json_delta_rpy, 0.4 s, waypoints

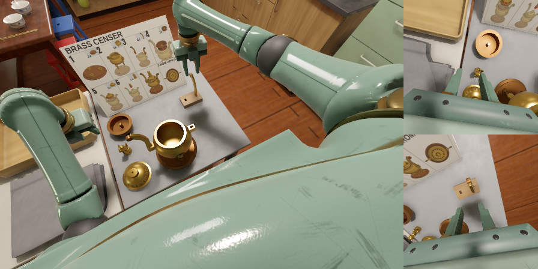R 567 -225 186, -5 1 -100, -13 -99 0, 34. L 468 193 185, 26 0 -97, 0 -100 0, 38. Base. Camera 96 -28 656, 39 -20 -90, -45 -89 0

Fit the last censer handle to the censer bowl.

{"right": {"position": {"x": 14.0, "y": -15.3, "z": -26.7}, "rotation": {"roll": -0.6, "pitch": -2.3, "yaw": 7.9}}, "left": {"position": {"x": -0.2, "y": 0.0, "z": 0.0}}}
